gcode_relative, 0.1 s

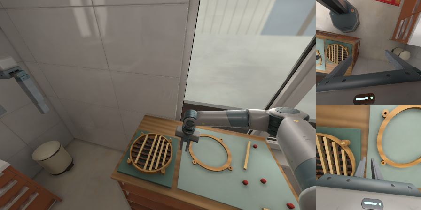R 560 -200 85, 0 0 -100, -43 -90 0, 21. L 474 426 499, 0 0 -100, 0 100 0, 128. Base. Camera 143 -5 741, 80 -6 -59, -7 -100 0

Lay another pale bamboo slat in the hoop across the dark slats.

T1 G91 G1 X-1.6 Y-23.2 Z-0.8 A0.0 B0.0 C-0.7 S21.0
